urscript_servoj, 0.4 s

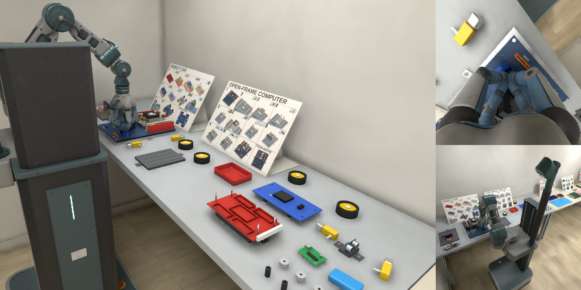R joints -16 108 31 108 0 41 -93, 203 -338 52, 0 -1 -100, 100 0 0, 2, tips 0 -11 155, 10 0 155, 0 10 155, -10 0 155. Torso joints 589. Base. Camera -1130 159 558, 73 -56 -39, -59 -80 5
servoj([-0.2795, 1.8914, 0.5462, 1.8800, 0.0029, 0.7088, -1.6156])
rq_move(253)
set_thumb([0.000, -0.011, 0.155])
set_index([0.010, 0.000, 0.155])
set_middle([0.000, 0.010, 0.155])
set_ring([-0.010, 0.000, 0.155])
set_torso([0.589])
set_base([0.000, 0.000, 0.0000])

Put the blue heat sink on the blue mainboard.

servoj([-0.2758, 1.8876, 0.5725, 1.8802, 0.0037, 0.6831, -1.6158])
rq_move(237)
set_thumb([0.000, -0.015, 0.157])
set_index([0.014, 0.000, 0.157])
set_middle([0.000, 0.015, 0.157])
set_ring([-0.014, 0.000, 0.157])
set_base([0.000, 0.000, 0.0004])
